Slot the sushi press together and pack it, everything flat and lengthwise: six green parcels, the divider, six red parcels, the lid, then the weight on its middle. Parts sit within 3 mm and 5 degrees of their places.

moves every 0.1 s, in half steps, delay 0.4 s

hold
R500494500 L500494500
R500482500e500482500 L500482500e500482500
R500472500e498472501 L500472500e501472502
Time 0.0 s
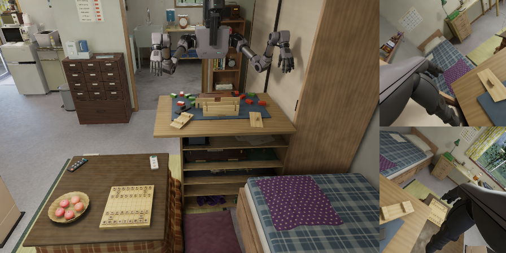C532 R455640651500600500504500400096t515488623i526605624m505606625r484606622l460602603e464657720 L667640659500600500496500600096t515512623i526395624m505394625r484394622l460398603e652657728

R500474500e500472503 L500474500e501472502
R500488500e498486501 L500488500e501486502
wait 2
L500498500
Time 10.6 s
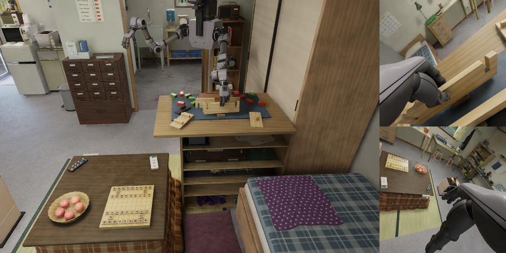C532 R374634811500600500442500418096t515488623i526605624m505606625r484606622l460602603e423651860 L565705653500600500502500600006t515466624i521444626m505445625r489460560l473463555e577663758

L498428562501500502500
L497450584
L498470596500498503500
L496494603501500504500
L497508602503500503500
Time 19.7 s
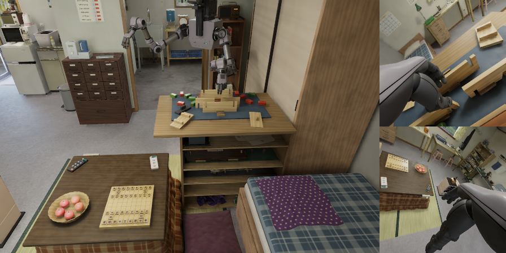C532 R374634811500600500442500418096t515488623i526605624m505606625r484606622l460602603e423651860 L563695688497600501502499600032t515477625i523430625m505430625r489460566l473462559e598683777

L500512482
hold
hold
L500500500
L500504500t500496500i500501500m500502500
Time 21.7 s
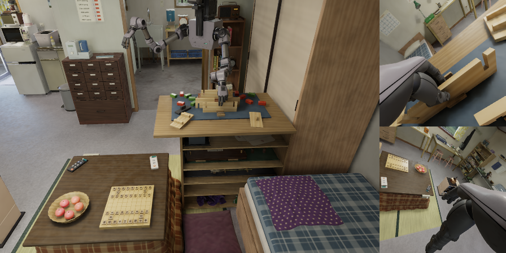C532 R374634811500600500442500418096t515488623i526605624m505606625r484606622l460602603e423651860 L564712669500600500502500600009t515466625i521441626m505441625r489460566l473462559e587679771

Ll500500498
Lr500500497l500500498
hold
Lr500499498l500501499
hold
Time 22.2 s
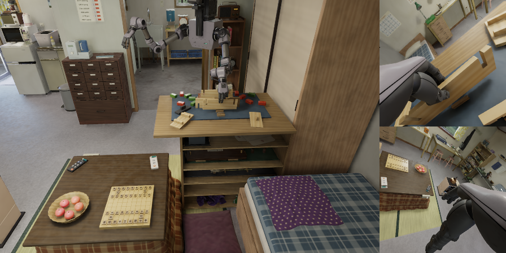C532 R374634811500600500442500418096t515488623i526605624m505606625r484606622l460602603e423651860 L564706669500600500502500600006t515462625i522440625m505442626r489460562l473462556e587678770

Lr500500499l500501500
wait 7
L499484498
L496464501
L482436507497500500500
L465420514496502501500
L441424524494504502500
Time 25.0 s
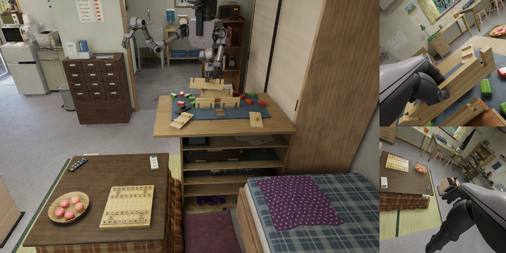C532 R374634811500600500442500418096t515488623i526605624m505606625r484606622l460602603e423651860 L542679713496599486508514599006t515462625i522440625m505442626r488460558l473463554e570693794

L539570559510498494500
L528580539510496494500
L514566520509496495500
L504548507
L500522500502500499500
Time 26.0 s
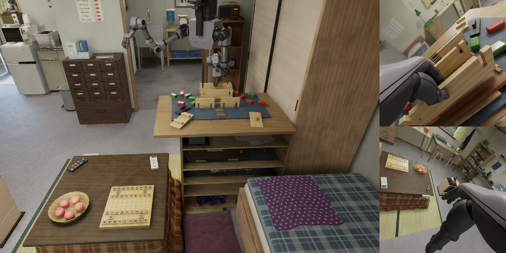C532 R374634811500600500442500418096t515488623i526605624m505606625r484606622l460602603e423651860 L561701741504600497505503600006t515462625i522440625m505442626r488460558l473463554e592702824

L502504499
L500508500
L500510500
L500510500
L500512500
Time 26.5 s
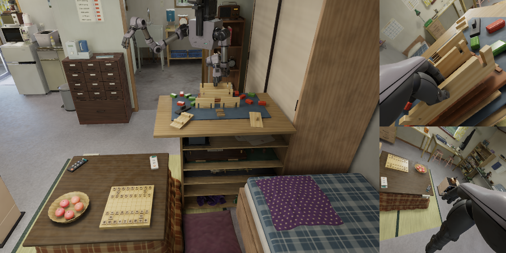C532 R374634811500600500442500418096t515488623i526605624m505606625r484606622l460602603e423651860 L561701741504600497505503600006t515462625i522440625m505442626r488460558l473463554e592702824

L500512500
L500510500
L500510500
L500500500
hold
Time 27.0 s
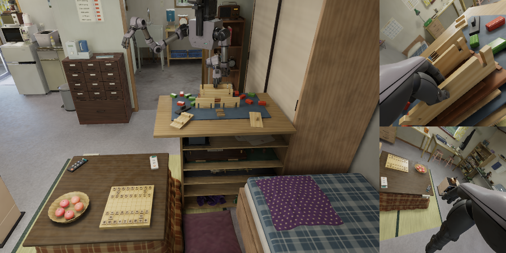C532 R374634811500600500442500418096t515488623i526605624m505606625r484606622l460602603e423651860 L561704741504600497505503600006t515462625i522440625m505442626r488460558l473463554e593702826

hold
hold
hold
hold
L498494501
L498488501
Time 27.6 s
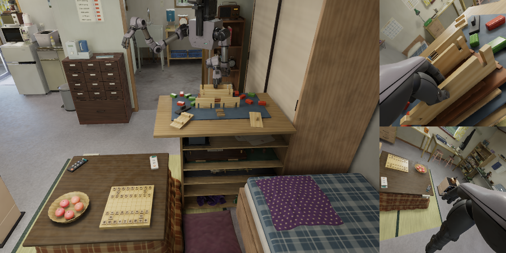C532 R374634811500600500442500418096t515488623i526605624m505606625r484606622l460602603e423651860 L561705741504600497505503600006t515462625i522440625m505442626r488460558l473463554e593702826

L500486500
L502488499
hold
L500496500
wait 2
L499500498
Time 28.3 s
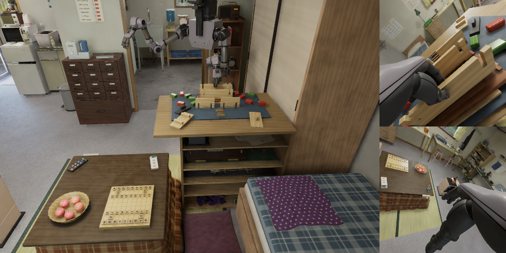C532 R374634811500600500442500418096t515488623i526605624m505606625r484606622l460602603e423651860 L561703741504600497505503600006t515462625i522440625m505442626r488460558l473463554e593702825

L499504498497502500500
L497506500
L500508503
L500510500
L502512499
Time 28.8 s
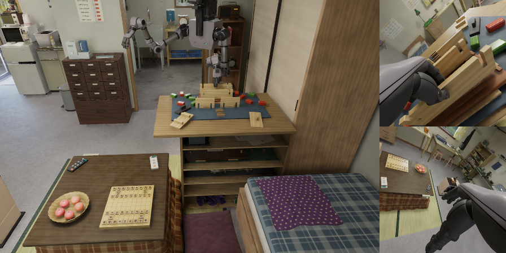C532 R374634811500600500442500418096t515488623i526605624m505606625r484606622l460602603e423651860 L561702741504600497505503600006t515462625i522440625m505442626r488460558l473463554e592702824

L500512500
L500512500
L500498500
L498498501
hold
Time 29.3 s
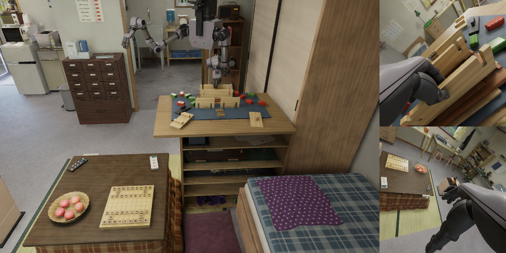C532 R374634811500600500442500418096t515488623i526605624m505606625r484606622l460602603e423651860 L561705741504600496506504600006t515462625i522440625m505442626r488460558l473463554e593702827

hold
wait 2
L500494500
L500490500
L500488500
L500488500
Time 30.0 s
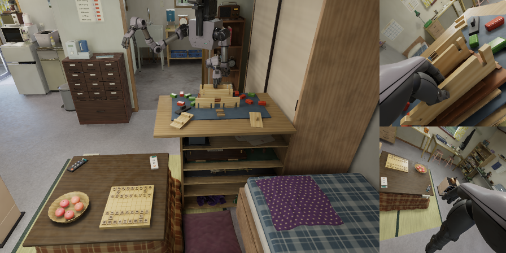C532 R374634811500600500442500418096t515488623i526605624m505606625r484606622l460602603e423651860 L561705741504600496506504600006t515462625i522440625m505442626r488460558l473463554e593702827

hold
hold
hold
L500500500502500499500
L500504500500498497500
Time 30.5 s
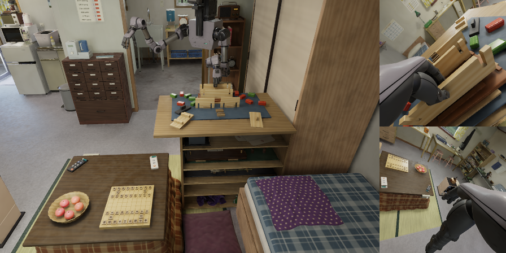C532 R374634811500600500442500418096t515488623i526605624m505606625r484606622l460602603e423651860 L561703741504600496506504600006t515462625i522440625m505442626r488460558l473463554e592702826

L500506500
L501510502
L502510499
L500512500
L500510500
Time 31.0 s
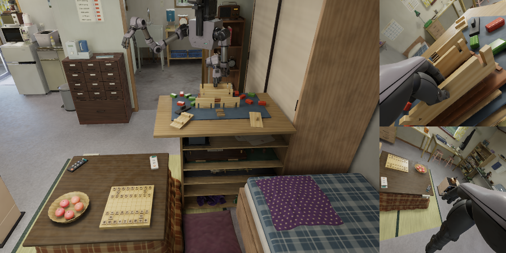C532 R374634811500600500442500418096t515488623i526605624m505606625r484606622l460602603e423651860 L561703741505600496505504600006t515462625i522440625m505442626r488460558l473463554e591702826

L500510500
L500508500
L500500500
hold
L500500500
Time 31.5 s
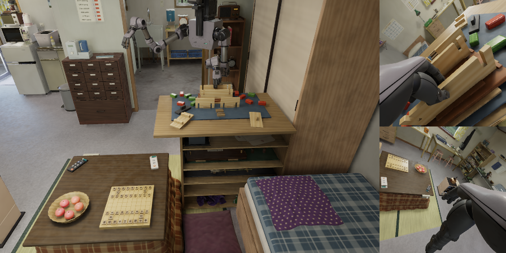C532 R374634811500600500442500418096t515488623i526605624m505606625r484606622l460602603e423651860 L561706741505600496505504600006t515462625i522440625m505442626r488460558l473463554e592702828

hold
hold
hold
Lt502481493i499509497m500511495
Lt501493498i500503499m500504498
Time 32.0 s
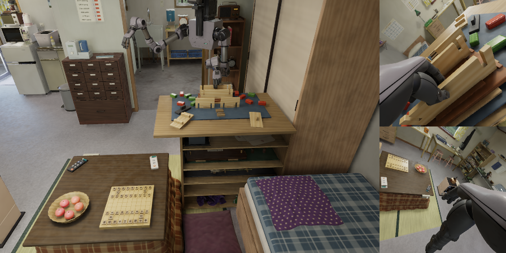C532 R374634811500600500442500418096t515488623i526605624m505606625r484606622l460602603e423651860 L561706741505600496505504600006t515462625i522440625m505442626r488460558l473463554e592702828

Lt500501500i500499500m500499500
hold
Li500499500m500499500
Lt500500499
Lt500502500i500498500m500498500
Lt500508500i501494500m500494500r500500502l500500501
Lt500511500i501492500m500492500r500500505l500500503
Lt500508500i501494500m500495500r500501506l500499504
Lt500503500i500498500r500500505l500499504
Li500501500m500500499r500500503
Li500502500
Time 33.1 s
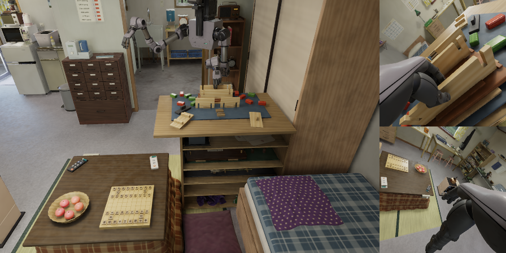C532 R374634811500600500442500418096t515488623i526605624m505606625r484606622l460602603e423651860 L561706741505600496505504600015t515467625i522436625m505438626r489460558l473463554e592702828

Lr500500501
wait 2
L500484500t500502500i500498500m500497500
L500464497t500503500i500497500
L497440481498502501500
L495430463500502503500
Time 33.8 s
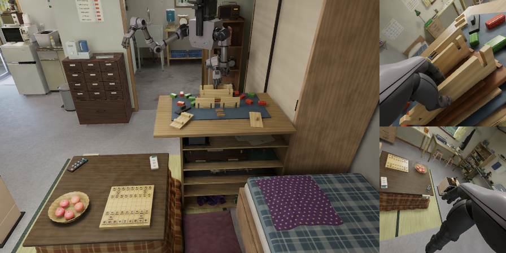C532 R374634811500600500442500418096t515488623i526605624m505606625r484606622l460602603e423651860 L561706741505600496505504600026t515474625i522432625m505433625r489460566l473463559e592702828

L491444434497504505500
L488468411494504508500
L487490401492506509500
L487504398493506511500
L493512396495504510500
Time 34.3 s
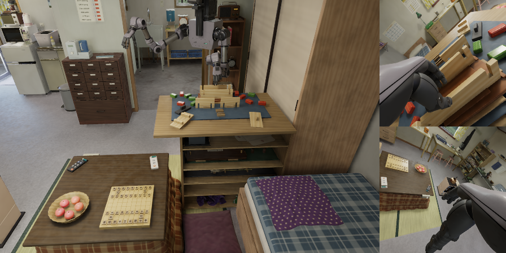C532 R374634811500600500442500418096t515488623i526605624m505606625r484606622l460602603e423651860 L560695737504600495506505600032t515477625i523430625m505430625r489460566l473463559e591701816

L503518398495502510500
L522522403
L544526410500498503500
L566528429503494500500
L582530451507492496500
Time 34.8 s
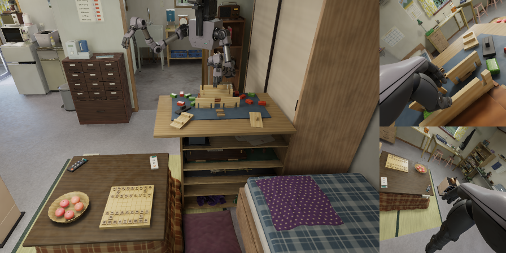C532 R374634811500600500442500418096t515488623i526605624m505606625r484606622l460602603e423651860 L557692711496599490510510599032t515477625i523429625m505430625r489460566l473462559e601693794

L593530471510490494500
L591524486510490494500
L570518499510492494500
L548510501506494495500
L521506500
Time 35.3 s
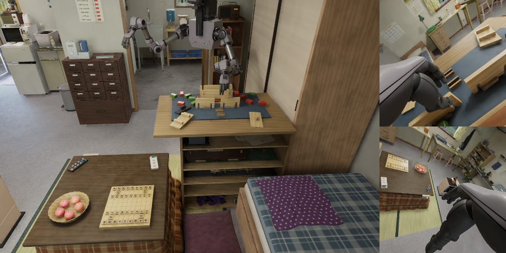C532 R374634811500600500442500418096t515488623i526605624m505606625r484606622l460602603e423651860 L571698690495600493507507600032t515477625i523429625m505430625r489460566l473462559e614683783

L507504502
hold
hold
L500522500502500499500t500496500i500502500m500501500
L500544500t500493500i499505500m500505500
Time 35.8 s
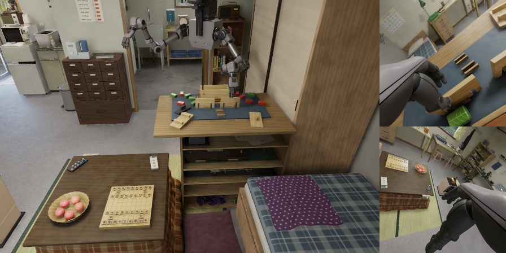C532 R374634811500600500442500418096t515488623i526605624m505606625r484606622l460602603e423651860 L587703689500600500501500600032t515477625i523429625m505430625r489460566l473462559e628674782

L498546501t500493500i499505500
L500532500t500494500i499506500m500505500
L500518500t500494500i499506500m500505500
L500508500t500494500i499506500m500505500
Lt500494499i499506499m500505500
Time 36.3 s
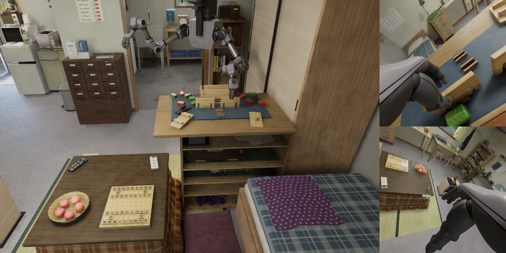C532 R374634811500600500442500418096t515488623i526605624m505606625r484606622l460602603e423651860 L587707689500600501500499600027t515474625i522431626m505431625r489460566l473462559e626677784

Lt500494499i499506499m500505500
L500500500t500499499i500501499m500505500
Lt500498499i500501500m500501500
L500496500t501489496i500504498m500503498r500500499l500500499
L500488500t502480493i499509497m500506496r500500497l500500497
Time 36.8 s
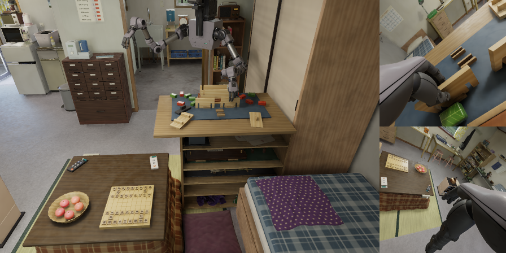C532 R374634811500600500442500418096t515488623i526605624m505606625r484606622l460602603e423651860 L587712689500600501500499600010t515465625i522440626m505439625r489460566l473462559e624679785

L500472500t503476491i499512496m500510495
L500462500r500500497
L500472500r500500497l500500498
Li499512495l500500498
Lr500500497l500500498
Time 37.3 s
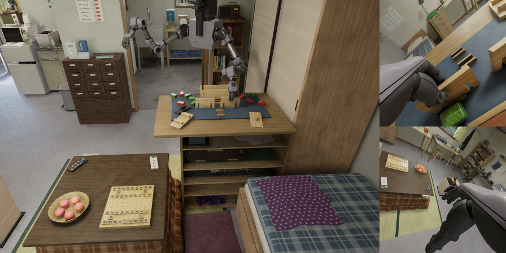C532 R374634811500600500442500418096t515488623i526605624m505606625r484606622l460602603e423651860 L587711689500600501500499600007t515464624i522441625m505441625r489460565l473462558e625678785

L499500498r500499497l500499498
Lt504479491l500501500
hold
hold
hold
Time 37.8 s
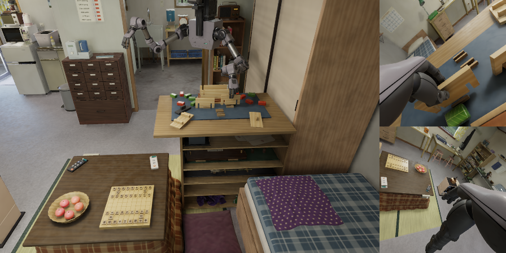C532 R374634811500600500442500418096t515488623i526605624m505606625r484606622l460602603e423651860 L587706689500600501500499600006t515463624i522441625m505441625r489460561l473462555e627676783

Lt503479492
hold
hold
hold
hold
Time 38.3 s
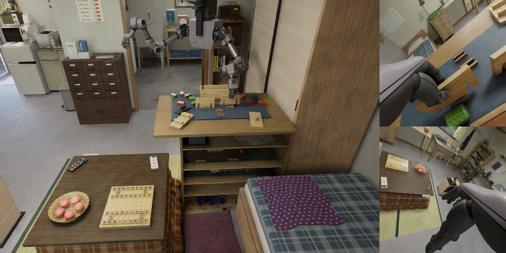C532 R374634811500600500442500418096t515488623i526605624m505606625r484606622l460602603e423651860 L587706689500600501500499600006t515462624i522441625m505441625r488459558l473463555e626676783

hold
L500482500
L498462501500502500500
L492436506500504500500
L483416511500508500500
L467410523500518500500
L452426536500528500500
